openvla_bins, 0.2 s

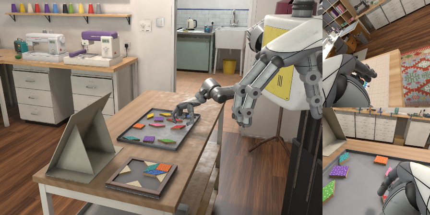R 99 81 1514, -22 97 -10, -89 -15 43, 30, tips 14 19 122, 16 82 124, 7 47 80, -11 43 71. L 180 6 472, 1 94 35, 99 -5 13, 104, tips 9 10 133, 25 -112 135, 7 -113 135, -11 -113 131. Base. Camera 651, 0 -94 -35

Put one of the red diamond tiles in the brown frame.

134 123 149 129 153 137 74 128 128 128 128 128 128 128 128 128 128 128 128 128 128 128 128 128 128 255 128 128 128 128 128 128 128 128 128 128 128 128 128 128 128
